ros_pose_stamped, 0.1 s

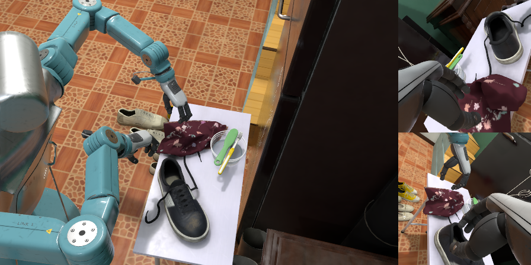R 446 143 773, 6 8 -99, 57 81 10, 30, tips 15 24 124, 21 69 125, 4 69 126. L 490 373 706, 2 -1 -100, -87 48 -3, 38, tips 15 -20 124, 21 -73 125, 4 -73 126. Camera 698 -523 1807, -8 61 -79, 97 22 6
right_pose: {position: {x: 0.4455, y: 0.1435, z: 0.7730}, orientation: {x: 0.302, y: 0.952, z: 0.048, w: 0.015}}
right_gripper: {position: 0.0297}
right_thumb: {thumb_x: 0.0150, thumb_y: 0.0244, thumb_z: 0.1244}
right_index: {index_x: 0.0211, index_y: 0.0690, index_z: 0.1253}
right_middle: {middle_x: 0.0042, middle_y: 0.0693, middle_z: 0.1256}
left_pose: {position: {x: 0.4900, y: 0.3729, z: 0.7059}, orientation: {x: -0.508, y: 0.862, z: -0.011, w: 0.008}}
left_gripper: {position: 0.0385}
left_thumb: {thumb_x: 0.0153, thumb_y: -0.0198, thumb_z: 0.1244}
left_index: {index_x: 0.0209, index_y: -0.0731, index_z: 0.1250}
left_middle: {middle_x: 0.0040, middle_y: -0.0735, middle_z: 0.1255}

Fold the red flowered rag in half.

right_pose: {position: {x: 0.4454, y: 0.1434, z: 0.7730}, orientation: {x: 0.302, y: 0.952, z: 0.048, w: 0.015}}
right_thumb: {thumb_x: 0.0152, thumb_y: 0.0242, thumb_z: 0.1245}
right_index: {index_x: 0.0210, index_y: 0.0695, index_z: 0.1256}
right_middle: {middle_x: 0.0042, middle_y: 0.0696, middle_z: 0.1257}
left_pose: {position: {x: 0.4881, y: 0.3841, z: 0.6730}, orientation: {x: -0.519, y: 0.855, z: -0.008, w: 0.008}}
left_gripper: {position: 0.0386}
left_thumb: {thumb_x: 0.0156, thumb_y: -0.0200, thumb_z: 0.1245}
left_index: {index_x: 0.0209, index_y: -0.0732, index_z: 0.1250}
left_middle: {middle_x: 0.0040, middle_y: -0.0736, middle_z: 0.1255}
